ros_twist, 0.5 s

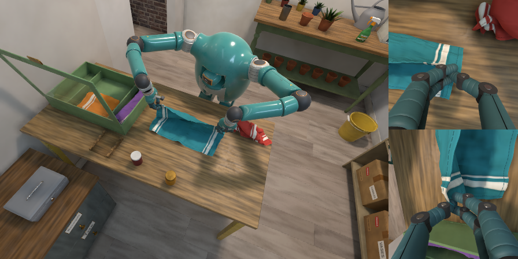R 472 -180 128, -31 9 -95, 94 21 -28, 0, tips 0 -2 144, 12 6 147, -12 1 146. L 410 222 129, -26 -14 -96, -26 96 -7, 0, tips 0 1 142, 12 0 144, -12 -7 147. Base. Camera 1080 342 1021, -53 -23 -81, -52 85 9

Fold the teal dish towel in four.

right_twist: {linear: {x: 0.072, y: 0.007, z: -0.078}, angular: {x: -0.02, y: 0.08, z: 0.00}}
right_gripper: {position: 0.000}
right_thumb: {thumb_x: 0.000, thumb_y: 0.000, thumb_z: 0.000}
right_index: {index_x: 0.000, index_y: 0.000, index_z: 0.000}
right_middle: {middle_x: 0.000, middle_y: 0.000, middle_z: 0.000}
left_twist: {linear: {x: 0.077, y: 0.006, z: -0.078}, angular: {x: -0.02, y: 0.08, z: -0.02}}
left_gripper: {position: 0.000}
left_thumb: {thumb_x: 0.000, thumb_y: 0.000, thumb_z: 0.000}
left_index: {index_x: 0.000, index_y: 0.000, index_z: 0.000}
left_middle: {middle_x: 0.000, middle_y: 0.000, middle_z: 0.000}
cmd_vel: {linear: {x: 0.000, y: 0.000}, angular: {z: 0.000}}
